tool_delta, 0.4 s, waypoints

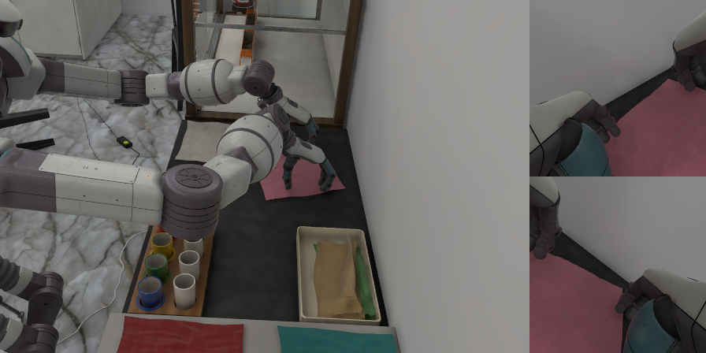R 166 892 1217, 3 100 0, 99 -3 10, 80, tips 21 8 153, 30 108 154, 5 108 155. L 138 874 1401, 2 100 0, -100 2 -9, 80, tips 21 -8 153, 30 -108 154, 6 -108 154. Base. Camera 927, 3 58 81, 100 -5 0

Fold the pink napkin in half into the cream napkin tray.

R506500499501500487501t500500500i500500500m500500500 L496511507500500493501t500500500i500500500m500501500
